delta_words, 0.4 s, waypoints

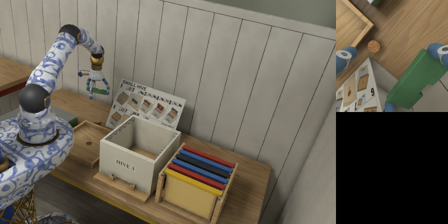R -315 811 1565, -1 100 -3, 19 3 98, 117, tips 0 -64 148, 60 29 146, -61 30 146. Base. Camera 1714, 7 49 87, 99 -14 0

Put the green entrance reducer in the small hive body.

R right 26 up 44 near 83 ccw 2 close 14i487498502m514497501 B500500500
